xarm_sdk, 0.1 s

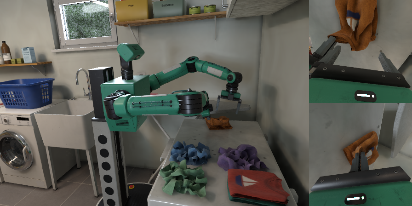R 537 132 79, 21 58 -79, -10 81 57, 3. L 650 136 128, -19 -3 -98, 98 -3 -19, 110. Base. Camera 531 -1210 551, -24 93 -26, 97 24 -6
right.set_servo_cartesian([537.1, 132.2, 78.5, 143.8, 13.4, 177.6])
right.set_gripper_position(26)
left.set_servo_cartesian([649.5, 136.4, 128.0, -169.3, 2.1, 88.8])
left.set_gripper_position(848)
base.move(0.0, 0.0, 0.0)

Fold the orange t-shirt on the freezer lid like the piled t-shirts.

right.set_servo_cartesian([537.2, 132.2, 78.3, 143.8, 13.4, 177.7])
right.set_gripper_position(0)
left.set_servo_cartesian([647.3, 132.7, 134.3, -171.6, -0.1, 88.5])
left.set_gripper_position(850)
base.move(-0.1, 0.1, 0.0)
